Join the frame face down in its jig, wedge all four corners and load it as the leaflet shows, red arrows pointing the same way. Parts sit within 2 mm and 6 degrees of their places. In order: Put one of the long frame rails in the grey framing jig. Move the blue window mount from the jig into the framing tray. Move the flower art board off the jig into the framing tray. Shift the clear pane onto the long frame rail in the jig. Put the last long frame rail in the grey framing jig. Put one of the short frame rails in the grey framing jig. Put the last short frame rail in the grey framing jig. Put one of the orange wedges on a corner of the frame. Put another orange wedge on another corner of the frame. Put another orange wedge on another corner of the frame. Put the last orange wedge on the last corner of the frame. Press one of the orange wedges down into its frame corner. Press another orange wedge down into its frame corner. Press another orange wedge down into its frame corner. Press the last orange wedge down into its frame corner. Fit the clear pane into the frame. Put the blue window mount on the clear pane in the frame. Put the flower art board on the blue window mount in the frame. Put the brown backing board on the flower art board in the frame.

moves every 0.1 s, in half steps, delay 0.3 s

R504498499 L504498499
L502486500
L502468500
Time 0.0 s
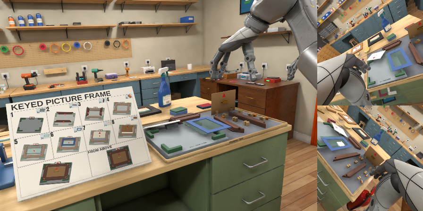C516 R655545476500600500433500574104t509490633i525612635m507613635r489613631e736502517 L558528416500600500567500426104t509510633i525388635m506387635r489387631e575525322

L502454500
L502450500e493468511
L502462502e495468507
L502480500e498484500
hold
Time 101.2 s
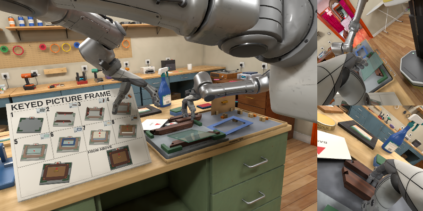C516 R534596521500600500459500591040t514522634i525579635m507578635r489544571e634547487 L478552423500600500410500457104t507524626i525374626m507373626r489373623e450472334

Ri500495500m500496500
Rt501504500i500495500m500496500
Rt500499500i500499500m500496500
Rt501509498i499496499m500497499r500500499
Rt502521494i499491497m499493497r500500497
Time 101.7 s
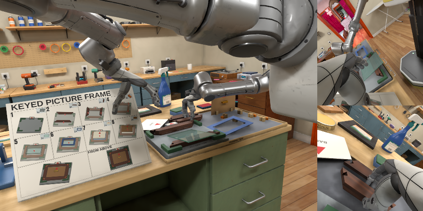C516 R534596521500600500459500591028t515527634i526572636m507572635r489544571e634547487 L478552423500600500410500457104t507524626i525374626m507373626r488373623e450472333

Rt503531489i498486495m499488494
Rt503530489i498485495m499487494r500500497
Rt503530489i498484495m499486494r500500497
Rt503529490r500500497
Rt503529490r500500497
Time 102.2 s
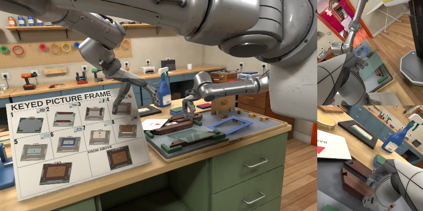C516 R534596520500600500459500591024t515530634i525570635m507570635r489544569e634547487 L478552423500600500410500457104t507524626i525374626m507373626r488373623e450472333

Rt503530489r500501497
R502498500t503530489i498485495r500501497 L502498498
R502482500t503530489r500501497 L492498485
R502460500t502530489 L479498469
R502430498t502530489r500501498 L472498458
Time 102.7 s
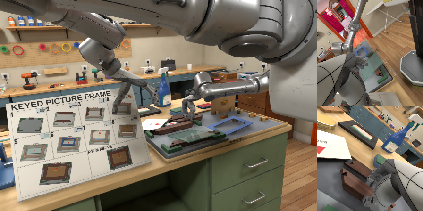C516 R534596520500600500459500591024t515530634i526570635m507570634r489544564e634547487 L478552423500600500410500457104t507524626i525374626m507373626r488373623e450472333

R499410494500496500500t502530489e495458523 L471498456
R491416477500484500500t502530489r500502499 L482496470
R480434460500472498500t502530489
R473464449498464498500t502530489m500487495
R470484446498462500500t502530489
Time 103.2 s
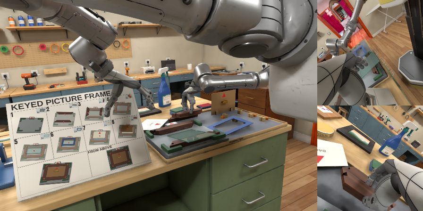C516 R534581520500600500457500590024t515530634i526570635m507570634r489546560e634540491 L472552415500600500410500457104t507524626i525374626m507373626r489373623e453470326

R469498442498462500500t502530489
R469498440500460500500t502529489
R469498442500460500500t502529489e486490504
R470500444498460500500t502529489e484488504
R470500444498462500500t502529489e482490501
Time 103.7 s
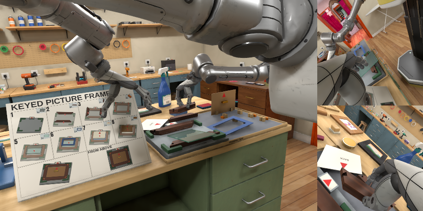C516 R526575506501600499430501572024t515530634i526570635m508570635r489547560e632537492 L471552415500600500410500457104t507524626i525374626m507373626r488373623e452471326

R472500443498462500500t502529489 L502498500
R471500441500460500500t502529489m498486494
R469500442500460500500t502529490
R469498442498462500500t502529489
R470498444498462500500t502529489
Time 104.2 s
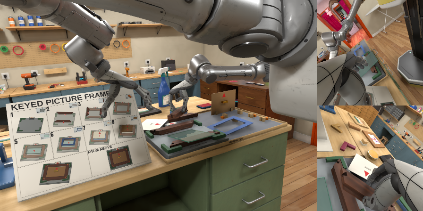C516 R517576491502600500410502543024t515530634i526570635m508570635r489547560e627535492 L471552415500600500410500457104t507524626i525374626m507373626r488373623e452470326

R470498444498460500500t502529489
R472500443498460500500t502529489
R472498443498462500500t502529489
R469498442500462502500t501529489
R469498442500462502500t501529490
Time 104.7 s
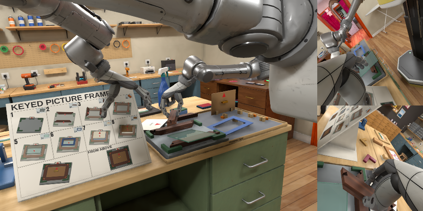C516 R509576476503600500400503508024t515530634i526570635m506570635r489547560e619531491 L471552415500600500410500457104t507524626i525374626m507373626r489373623e452470326

R472500443498462500500t501529490
R470500444498460500500t501529489
R470502444500462500500t501529489
R480518456500472500500t501529489
R491538477500484500500t501529490
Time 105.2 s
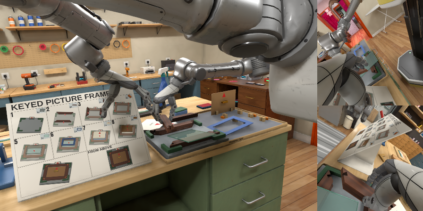C516 R500577461503600500404503473024t515530634i526570635m506570635r489547560e608527489 L471552414500600500410500457104t507524626i525374626m507373626r488373623e452470326

R501534492t501529490
Rt501529489
R504500499t501529489
Rt501529489
Rt501529490
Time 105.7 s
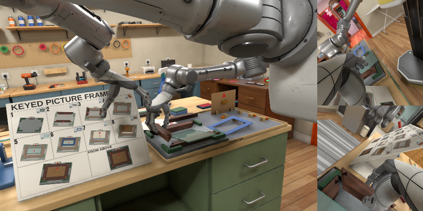C516 R496583454503600501410503456024t515530634i526570635m506570635r489547560e602529486 L471552415500600500410500457104t507524626i525374626m507373626r488373623e452470326

R502500500t500529490
R504506499498500500500t500529490
R504510499t500529489
R504510499t500529489e498500498
R504508499t500529489
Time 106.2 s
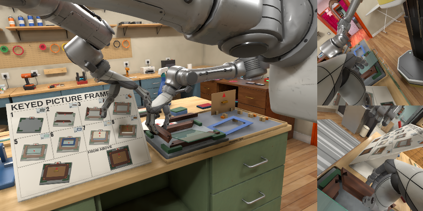C516 R496584454503600500410503456024t515530634i526570635m506570635r489547560e602529485 L471552414500600500410500457104t507524626i525374626m507373626r489373623e452470326

R504508501t500529490
R506510501t500529490m500486495
R506506501t500529490
R508502501t500529489
R506504501t500529489
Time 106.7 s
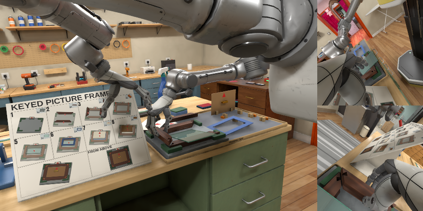C516 R496587454503600500410502456024t515530634i526570635m506570635r489547560e603530485 L471552415500600500410500457104t507524626i525374626m507373626r489373623e452470326

R504508499t500529489
R504510499t500529490
R504508499t500529490m499486494
R502508498t500529490
R502508498t500529490
